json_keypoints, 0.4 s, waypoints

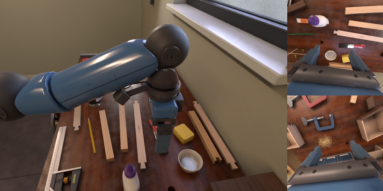R 681 -369 1049, 0 0 -100, 0 100 0, 94. L 683 216 1049, 0 0 -100, 0 100 0, 94. Camera 619 -55 1380, 7 78 -62, 100 -8 1
{"right": {"points": [681.4, -369.3, 1168.7, 681.3, -426.3, 1048.7, 681.3, -312.3, 1048.6]}, "left": {"points": [682.8, 215.6, 1168.9, 682.7, 272.6, 1049.0, 682.7, 158.6, 1048.9]}}

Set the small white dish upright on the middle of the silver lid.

{"right": {"points": [681.6, -369.2, 1168.5, 681.6, -426.2, 1048.5, 681.6, -312.2, 1048.5]}, "left": {"points": [684.3, 238.9, 1145.8, 699.0, 266.0, 1025.1, 702.8, 199.2, 1029.2]}}
